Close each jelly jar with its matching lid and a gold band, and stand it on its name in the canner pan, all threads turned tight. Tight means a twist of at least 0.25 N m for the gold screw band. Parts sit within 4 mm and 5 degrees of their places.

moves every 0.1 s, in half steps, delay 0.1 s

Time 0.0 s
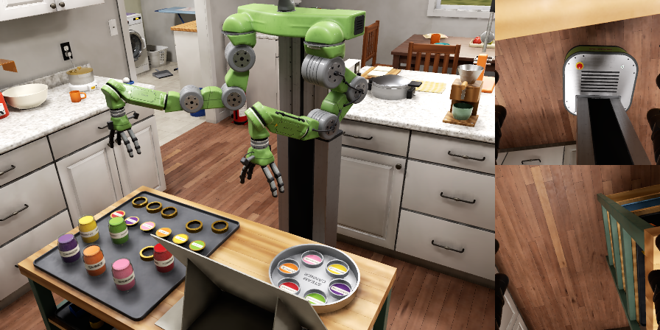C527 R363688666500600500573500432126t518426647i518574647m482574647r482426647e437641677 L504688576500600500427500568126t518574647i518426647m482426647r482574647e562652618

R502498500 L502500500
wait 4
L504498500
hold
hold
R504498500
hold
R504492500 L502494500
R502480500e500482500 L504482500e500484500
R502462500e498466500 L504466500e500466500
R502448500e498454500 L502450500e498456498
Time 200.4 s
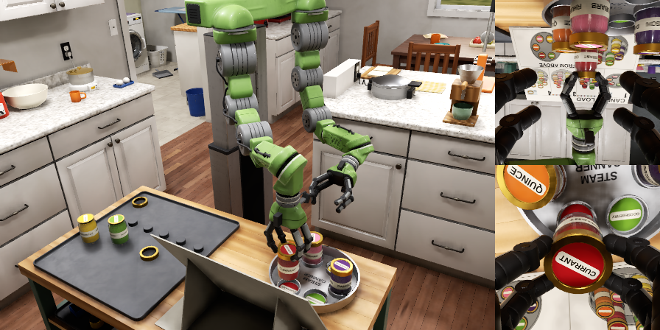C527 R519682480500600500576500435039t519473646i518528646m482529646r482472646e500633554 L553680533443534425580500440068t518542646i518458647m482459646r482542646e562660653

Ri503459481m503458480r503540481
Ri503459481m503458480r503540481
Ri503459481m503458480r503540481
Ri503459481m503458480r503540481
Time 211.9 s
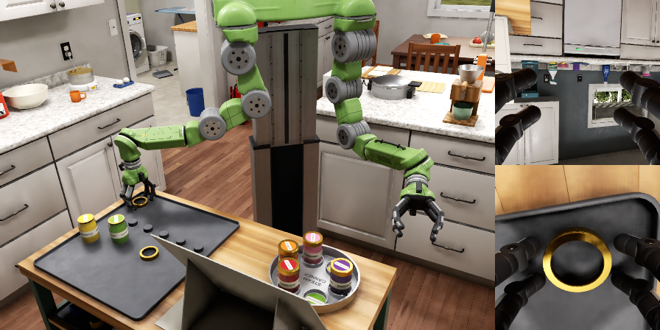C527 R388715602500600500565499576060t518462646i518538646m482539646r482462646e464641605 L607679489473534410596500472068t518542646i518458647m482459646r482542646e591662615

Rt500512500i500488500m500488500r500512500
Rt500511500i500488500m500488500r500512500
Rt500506498i500491498m500491498r500509498
Rt500517494i500474491m500475492r500524492
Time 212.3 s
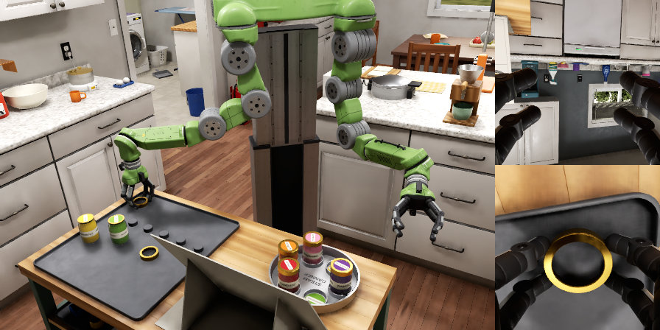C527 R388715602500600500565499576045t518470647i518531647m482531647r482470647e464641605 L607679489473534410596500472068t518542646i518458647m482459646r482542646e591662615

Rt500528488i500459481m500460482r500539482
Rt500531487i500457479m500458480r500542480
R500494502i500458480
R500474500500496500500
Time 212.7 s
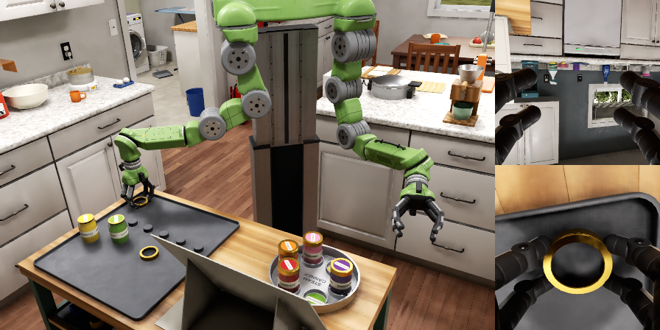C527 R388715602500600500565499576041t519472646i518529646m482529646r482472645e464641605 L607679489473534410596500472068t518542646i518458647m482459646r482542646e591662615

R500448500500490500500t499529488
R494418492500480502500r500540481
R489402479498470500500e490454496 Le500502500
R480402461500464500500
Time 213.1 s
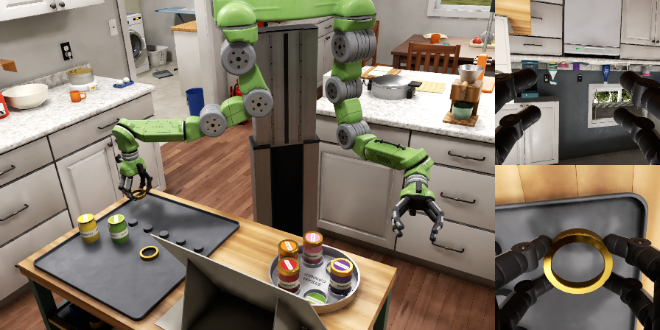C527 R387703601499600500557500582041t519472645i518529646m482529646r482472645e465638605 L607679489473534410596500472068t518542646i518458647m482459646r482542646e591662615

R469412445500462498500e459462482
R457434426500462498500e445472473
R448456412500462498500e436472465
R444476403500462500500e434472459
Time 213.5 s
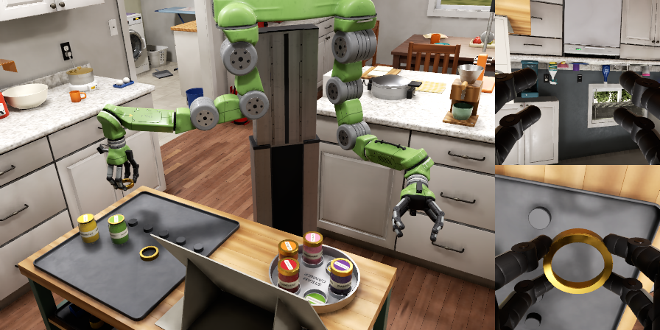C527 R379687585500600501530499595040t519472645i518529646m482529646r482472645e454628600 L607679489473534410596500472068t518542646i518458647m482459646r482542646e591663615

R444488403498462500500e434478455 Le500500500
R446496403498462502500e434476453
R446498403498464502500e434474449 Le500498500
R446500403498464502500e434472445 Le500496500
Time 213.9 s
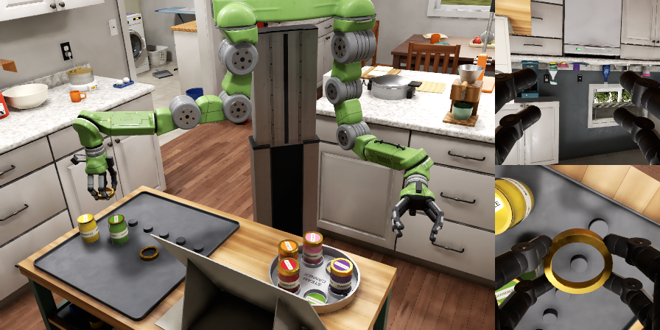C527 R367686565501600501504499600040t519472645i518529646m482528646r482472645e440623590 L607679489473534410596500472068t518542646i518458647m482459646r482542646e591663615

R448500408498464502500e436478445 Le500494500
R459508428498472502500e450486456 Le500494500
R472514451498482502500
R487510477
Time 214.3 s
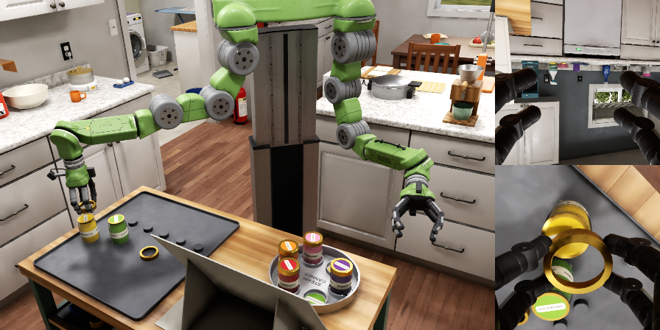C527 R358687550502600501484499599040t519472645i518529646m482529646r482472645e428618580 L607679489473534410596500472068t518542646i518458647m482459646r482542646e591662615

R496502494496496504500
hold
hold
hold
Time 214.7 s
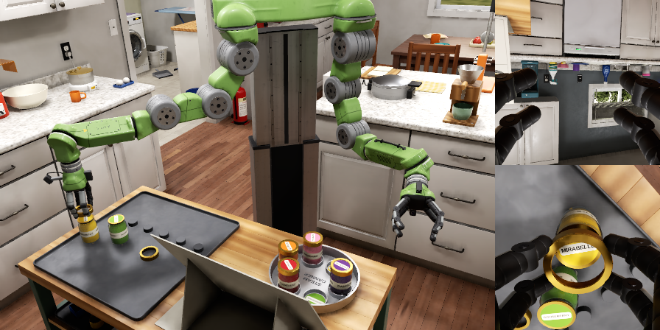C527 R358688549500600500482500598040t519472645i518529646m482528646r482472645e428618580 L607679489473534410596500472068t518542646i518458647m482459646r482542646e590662615

hold
R500500502
hold
R502500504
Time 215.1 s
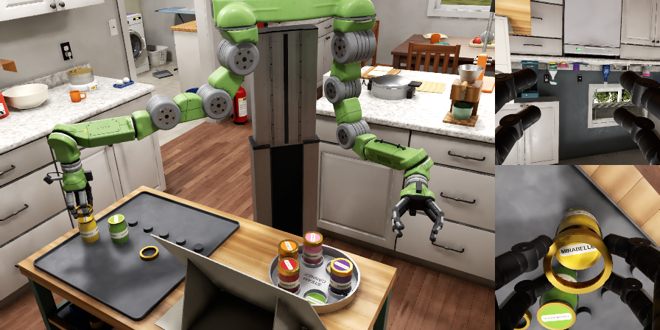C527 R357688549500600500482500598040t519472645i518529646m482528646r482472645e428618580 L607679489473534410596500472068t518542646i518458647m482459646r482542646e590662615

hold
hold
hold
R502508502
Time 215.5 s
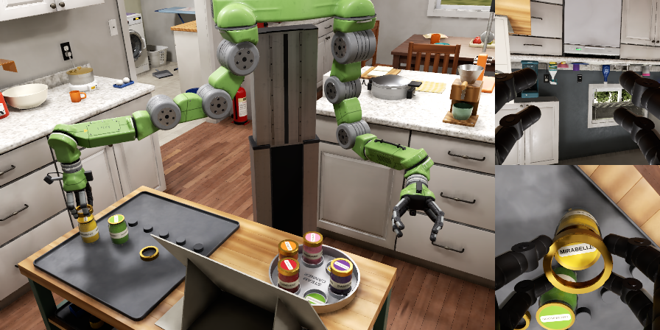C527 R358688549500600500482500598040t519472645i518529646m482528646r482472645e428619580 L607679489473534410596500472068t518542646i518458647m482459646r482542646e590662615

R502518502i501458480m501459481r501540481
R502522502i501458480m501459481r501540481
R500516502i501458480m501459480r501540481
R502508502i501458480m501459480r501540481
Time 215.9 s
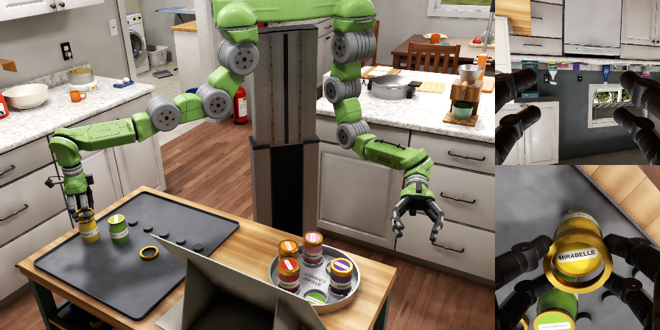C527 R357692549500600500482500598040t519472645i518529646m482528646r482472645e428620580 L607679489473534410596500472068t518542646i518458647m482459646r482542646e590662615

Ri501458480m501459481r501540481
Ri501458480m501459481r501540481
R502498502i502458480m502459481r502540481
Ri502458480m502459481r502540481
Ri502458480m502459481r502540481
Ri502458480m502459481r502540481
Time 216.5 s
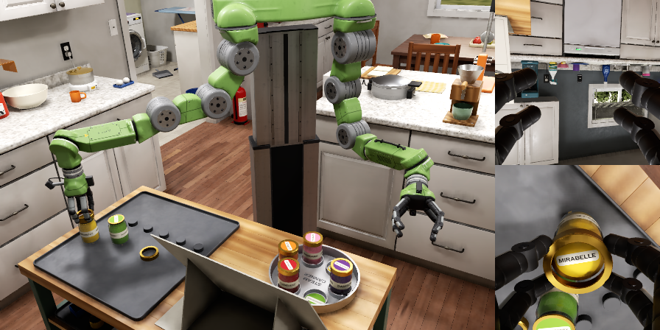C527 R357693549500600500482500598040t519472645i518529646m482528645r482472645e428620580 L607679489473534410596500472068t518542646i518458647m482459646r482542646e590662615

R502500504i502458480m502459481r502540481
Ri502458480m502459481r502540481
R504502504i502458480m502459481r502540481
Ri502458480m502459481r502540481
R502502504i502458480m502459481r502540481
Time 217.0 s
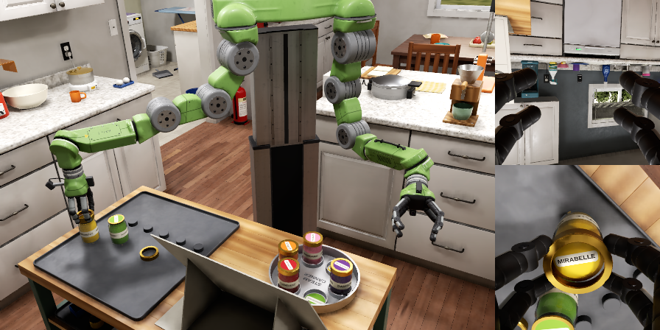C527 R358693549500600500482500598040t519472645i518529646m482528645r482472645e428621580 L607679489473534410596500472068t518542646i518458647m482459646r482542646e590662615

R502506504i502458480m502459481r502540481
R502508504i502458480m502459480r502540481
R504508502i502458480m502459480r502540481
Rt499528489i502458481m502459481r502540482
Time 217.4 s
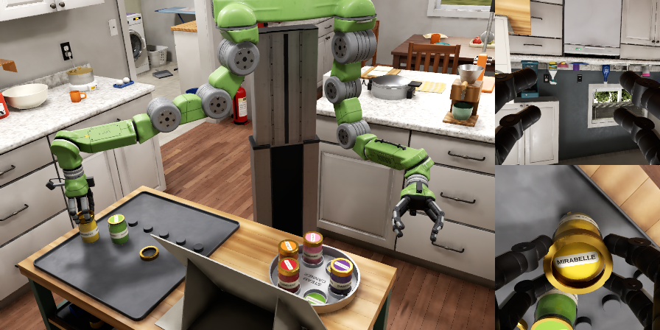C527 R357694549499600499482501598040t519473645i518529646m482529645r482472645e428621580 L607679489473534410596500472068t518542646i518458647m482459646r482542646e590662615

R502508502i502458481m502459481r502540482
Ri502458480m502459481r502540482
Ri502458480m502459480r502540481
Ri502458480m502459480r502540481
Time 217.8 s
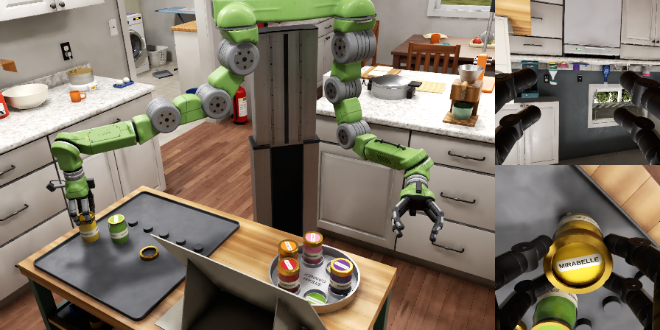C527 R357695549500600500482500598040t519472645i518529646m482528645r482472645e428621580 L607679489473534410596500472068t518542646i518458647m482459646r482542646e591662615

Ri502458481m502459481r502540482
Ri502458481m502459481r502540482
R504498504500512500500i502458480m502459480r502540481
R502502502500534500500i502458480m502459480r502540481
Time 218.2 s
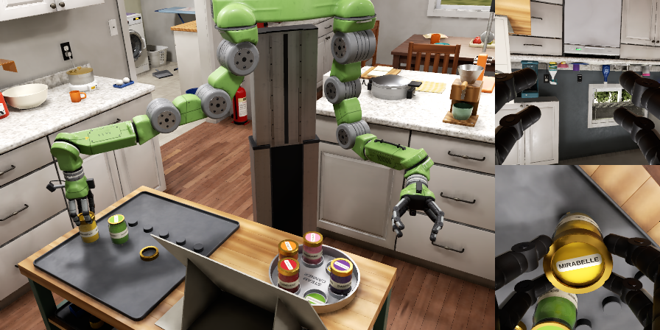C527 R358695549500600500485500599040t519472645i518529646m482528645r482472645e428621580 L607679489473534410596500472068t518542646i518458647m482459646r482542646e590662615

R502506502500560500500i502458480m502459480r502540481
R504508504500586500500i502458481m502459481r502540482
R504510504500606500500i503458480m503459481r503540482
R504510504500612498500i503458480m503459481r503540481
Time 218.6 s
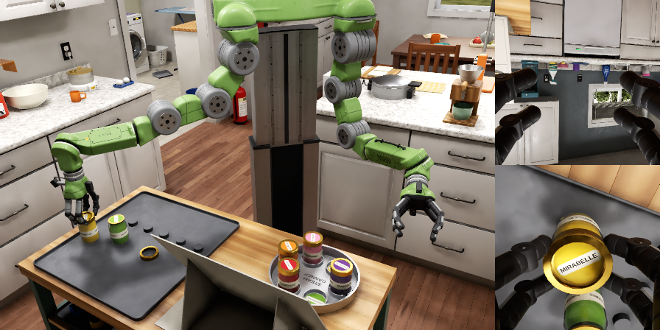C527 R357695549499600500539500592040t519472645i518529646m482528645r482472645e428624580 L607679489473534410596500472068t518542646i518458647m482459646r482542646e590662615

R506510504500614498500i503458480m503459481r503540481
R506510504500614500500i503458481m503459481r503540482
R506510504500614500500i503458481m503459481r503540482
R508510504500614498500i503458481m503459481r503540482
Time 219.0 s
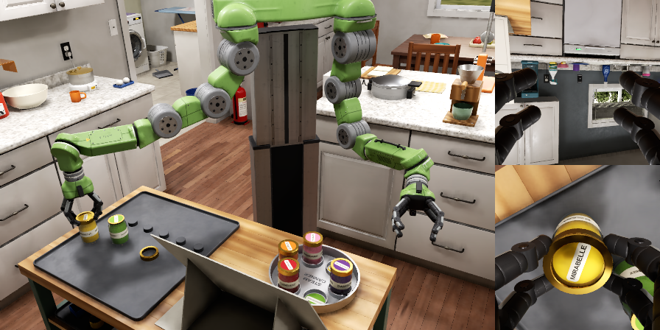C527 R357696549499600500593500536040t519472645i518529646m482528645r482472645e428627580 L607679489473534410596500472068t518542646i518458647m482459646r482542646e590662615

R508510504500614498500i503458481m503459481r503540482
R508510502500614500500i503458481m503459481r503540482
R506510500500614500500i503458481m503459481r503540482
R506510500500614500500i503458481m503459481r503540482
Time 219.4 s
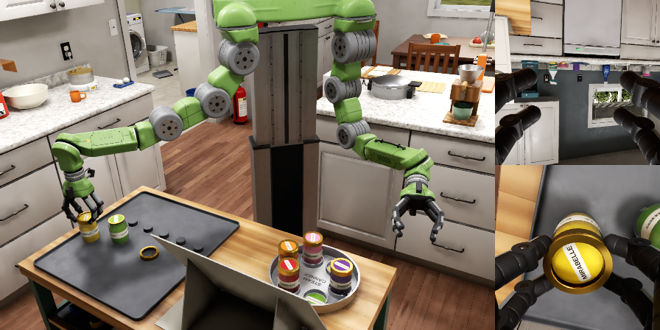C527 R358696549499600500591501458040t519472645i518529646m482528645r482472645e428629580 L607679489473534410596500472068t518542646i518458647m482459646r482542646e590662615

R506510500500614498500i503458481m503459481r503540482
R506510500500614498500i503458481m503459481r503540482
R504510500500614500500i503458481m503459481r503540482e502504500
R504510500500614500500i503458481m503459481r503540482
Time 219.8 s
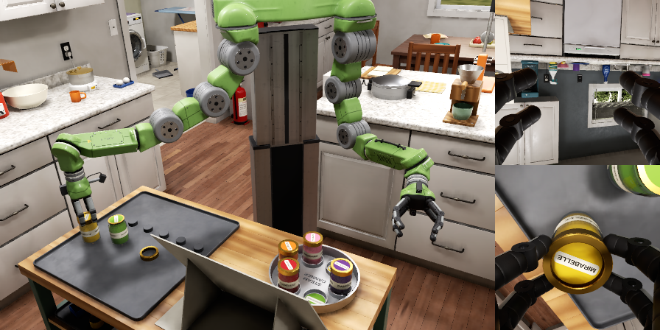C527 R358696549500600500533500406040t519472645i518529646m482528645r482472645e428630580 L607679489473534410596500472068t518542646i518458647m482459646r482542646e590661615

R504510500500614500500i503458481m503459481r503540482
R502510500500614500500i503458481m503459481r503540482
R502510500500614500500i503458481m503459481r503540482
R502510500500614498500i503458481m503459481r503540482
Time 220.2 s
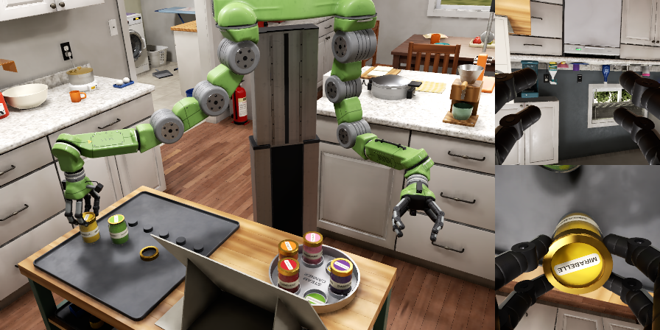C527 R358696549499600500455500411040t519472645i518529646m482528645r482472645e429631580 L607679489473534410596500472068t518542646i518458647m482459646r482542646e590661615

R502510500500614498500i503458481m503459481r503540482
R500510500500612500500i503458481m503459481r503540482
R500510502500592500500i503458481m503459481r503540482
R502510504500552500500i503458481m504459481r504540482
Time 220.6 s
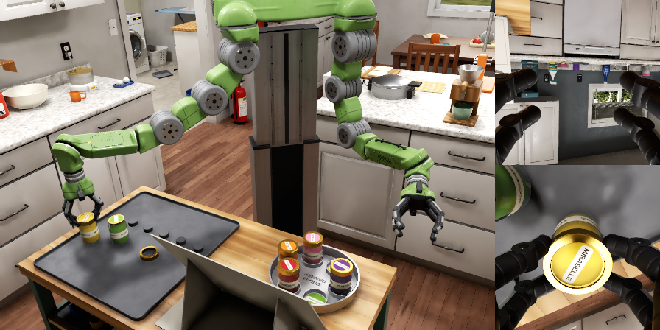C527 R358696548500600500406500465040t519472645i518529646m482528645r482472645e428632580 L607679489473534410596500472068t518542646i518458647m482459646r482542646e590661615

R502510504i504458481m504459481r504540482
Rt498528489i504458481m504459481r504540482
Ri504458481m504459481r504540482
R502498504500496498500i504458481m504459481r504540482 L496498504
R502472504500490498500i504458481m504459481r504540482 L492498506500502500500
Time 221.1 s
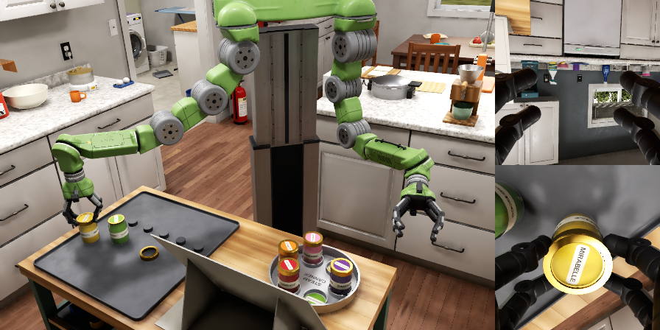C527 R358696548500600500404500472040t519472645i518529646m482528645r482472645e428632580 L607679489473534410596500472068t518542646i518458647m482459646r482542646e590661615

R504436502500468500500i504458481m504459481r504540482 L484500509500506500500
R508396498500430502500i504458480m504459480r504540481 L479500515500508500500
R526378495500400500500i504458480m504459480r504540481 L477502519500508500500
R549380488500388500500i504458481m504459481r504540482 L473500521500510500500
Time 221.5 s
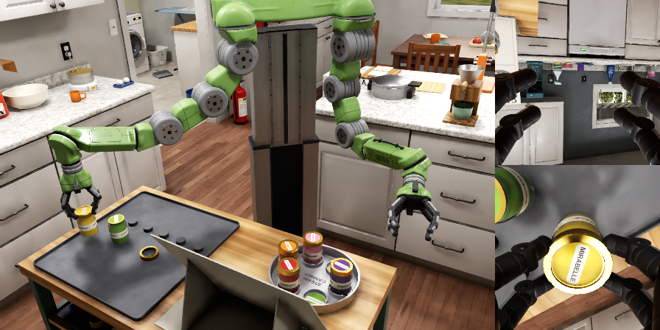C527 R359683548500600500418500442041t518472645i518529646m482528645r482472645e430630580 L602679491470535411595500468068t518542646i518458647m482459646r482542646e589661617

R573406479500384500500i504458481m504459481r504540482e540470494 L467500521500512502500e496502508
R596444468500384498500i504458481m504459481r504540482e560482495 L461500522500512502500e493510516
R608472461502384498500i504458480m504459480r504540481e536492496 L459500522498512500500e491506516
R616490459502384498500i504458480m504459480r504540481 L457502522500514500500
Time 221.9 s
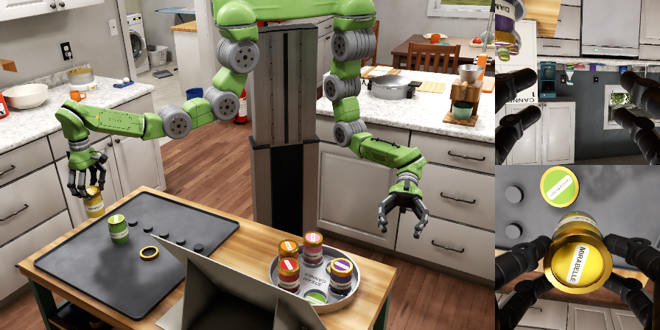C527 R375667543499600499484499401041t518472645i518529646m482528645r482472645e441628579 L595679495464534413592500461068t518542646i518458647m482459646r482542646e588662621

R616492459500384500500i504458481m504459481r504540482 L459500522500514500500
R618498459500384498500i504458481m504459481r504540482 L459500524500514500500
R618494457502384498500i504458481m504459481r504540482 L459500526500514500500
R618496457502384498500i504458480m504459480r504540481 L459498524500514502500
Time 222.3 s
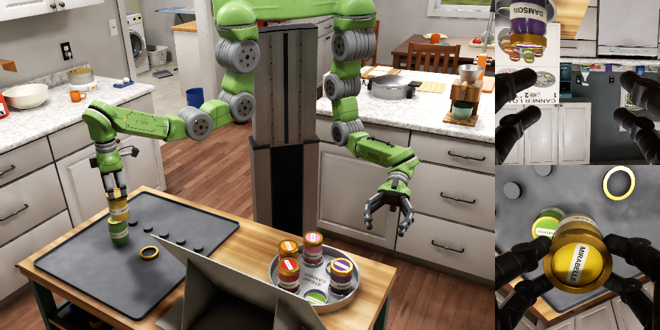C527 R398667534499600500561500421041t518472645i518529646m482528645r482472645e457629580 L586679499456535417588500453068t518542646i518458647m482459646r482542646e587662624

R616494457500384498500i504458480m504459480r504540481 L459498522500514502500
R616496457500384498500i504458481m504459481r504540482e560478511 L459500522500514500500e498502504
R616496455500384498500i504458481m504459481r504540482e554488506 L459500522498512500500
R616496455500384498500i504458481m504459481r504540482e546502500 L459500524498512500500
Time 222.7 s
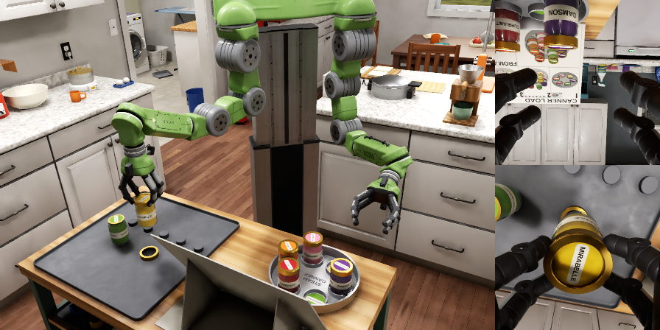C527 R421667525499600500599501490041t518472645i518529646m482528645r482472645e470626582 L577679504448535422583500445068t518542646i518458647m482459646r482542646e586663627

R616496457500386498500i504458480m504459481r504540481e540510498 L459502524500514502500
R616494457500386498500i504458480m504459481r504540481e538508496 L459498522500514502500e500494508
R616496459500386498500i504458480m504459480r504540481e520506495 L459500520500514500500e500490508
R616496461500386498500i504458481m504459481r504540482e534502494 L457500520500512500500e500494502
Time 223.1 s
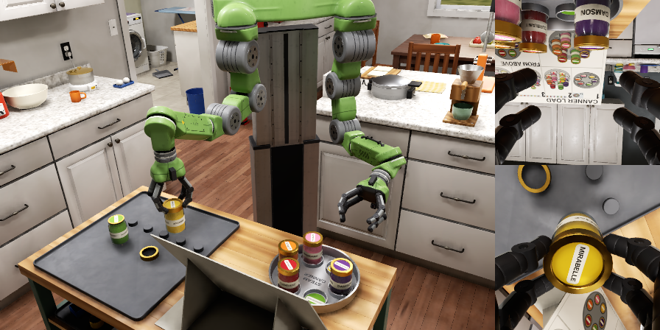C527 R444667515500600501576500565041t518472645i518529646m482528645r482472645e478628581 L568679508442534426578500438068t518542646i518458647m482459646r482542646e585662629

R618498465498386498500i504458481m504459481r504540482e534502494 L455502520500512500500e502500506
R619496471498386498500i504458480m504459481r504540481 L455500520500512500500
R621496478500386498500i504458480m504459481r504540481e532500493 L455498518500512500500
R621494484500386500500i504458480m504459480r504540481e532502493 L455498516500512502500
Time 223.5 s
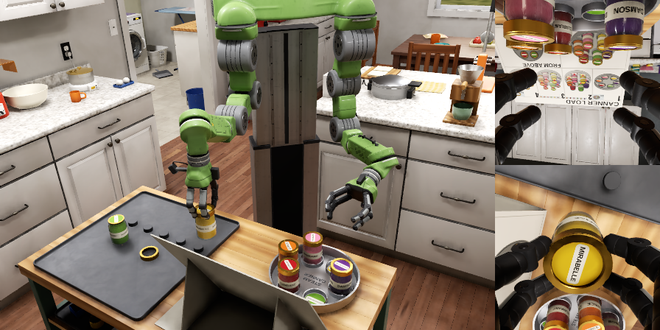C527 R468667508500600501505499600041t518472645i518529646m482528645r482472645e485628579 L558680512436535432573500432068t518542646i518458647m482459646r482542646e586662631

R623496490498386498500i504458481m504459481r504540482e532502495 L455500512500512502500
R622496494498388498500i504458481m504459481r504540482e532500497 L454498508500512500500
R622496498500388498500i504458480m504459481r504540481e532498493 L454500506500512500500e504496490
R622496500500386498500i504458480m504459481r504540481e535494490 L452500502498510500500e505496488
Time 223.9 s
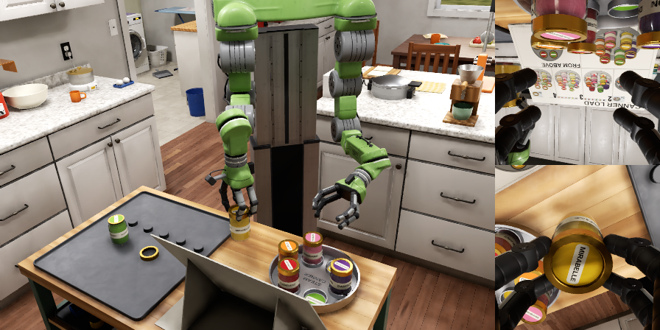C527 R493667505499600500431499573041t518472645i518529646m482528645r482472645e492628578 L549680514430535437567500426068t518542646i518458647m482459646r482542646e587663630

R622496502500386498500i504458480m504459480r504540481e535494488 L454500496498508500500e505498484
R622496500500386498500i504458480m504459480r504540481 L454500490500506500500e503502478
R612496499500396498500i504458481m504459481r504540482 L459498482e501502472
R592498500500416498500i504458481m504459481r504540482 L463498478e499502470
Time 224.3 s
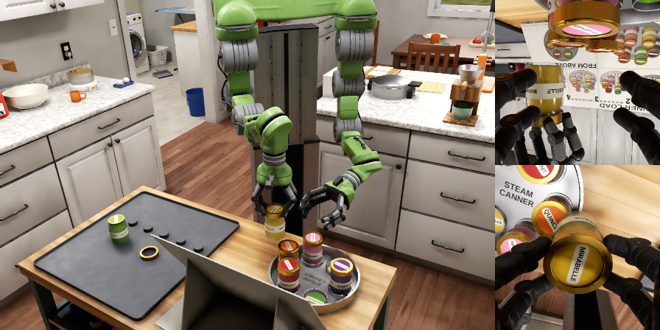C527 R518667505499600501400499501041t518472645i518529646m482528645r482472645e499625575 L539680512427534441563500423068t518542646i518458647m482459646r482542646e587662626

R562498501498442498500i504458480m504459481r504540481 L467498476e499502470
R528496501498472498500i504458480m504459481r504540481 L471498479e497500472
R506496502i504458480m504459480r504540481 L475498483e497500476
Ri504458480m504459480r504540481 L480498489e497500482
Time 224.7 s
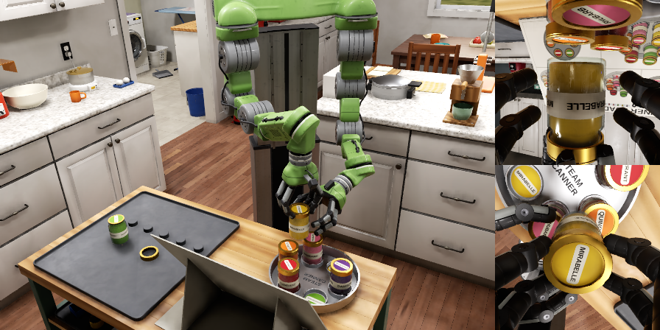C527 R529667504499600500406499466041t518472645i518529646m482528645r482472645e502624574 L533680507427534441563500422068t518542646i518458647m482459646r482542646e587663621

Ri504458480m504459480r504540481 L486498493e499500488
Ri504458480m504459481r504540481 Le498498492
Ri504458480m504459481r504540481
R500496502i504458480m504459480r504540481
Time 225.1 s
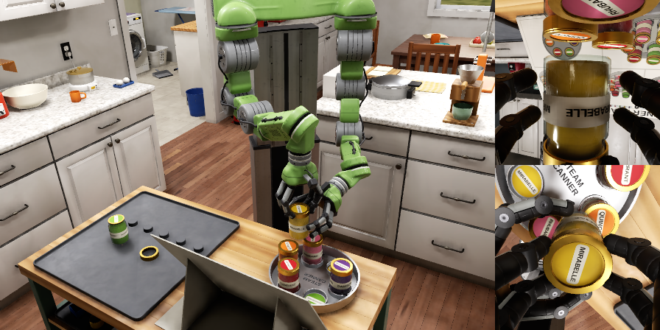C527 R529667505500600500406500467041t518472645i518529646m482528645r482472645e502624574 L530680505427534441563500423068t518542646i518458647m482459646r482542646e587662619

Ri504458480m504459480r504540481
Ri504458480m504459480r505540481
Ri504458480m504459481r505540481
Ri505458480m505459481r505540481 L498498504
Ri505458480m505459480r505540481
R500496502i505458480m505459480r505540481
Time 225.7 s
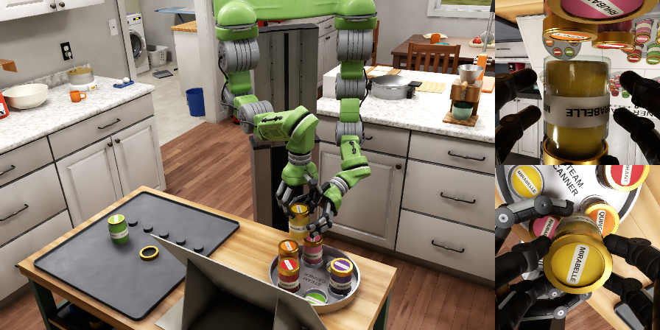C527 R529667504500600500406500467041t518472645i518529646m482528645r482472645e502624574 L530680506427534441563500423068t518542646i518458647m482459646r482542646e587662619

Ri505458480m505459480r505540481 L500498502
Ri505458480m505459481r505540481
Ri505458480m505459481r505540481 Lt500498500i500502500m500502500r500498500
R500496504500502500500i505458480m505459480r505540481 Lt500492500i500508500m500508500r500492500
R500496502500504500500i505458480m505459480r505540481 Lt500488500i500512500m500512500r500488500
R500496502500504500500i505458480m505459480r505540481 Lt500492500i500508500m500507500r500492500
